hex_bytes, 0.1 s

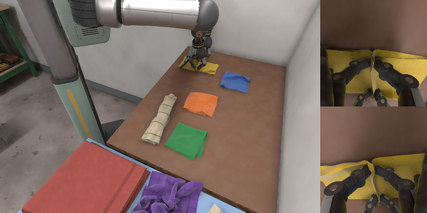R 201 611 948, 8 99 15, -89 1 45, 1, tips 0 -12 145, 23 87 142, 0 6 146, -23 78 145. L 240 610 1031, -6 99 -12, 89 0 -45, 1, tips 0 7 145, 23 -84 143, 0 -11 146, -23 -78 145. Base. Camera 1429, -1 70 71, 100 2 0

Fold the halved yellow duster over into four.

7F48007D6800800800FFF8008008008008008008008008008008008007FE8027D5800800800FFF800800800800800800800800800800800800800800800
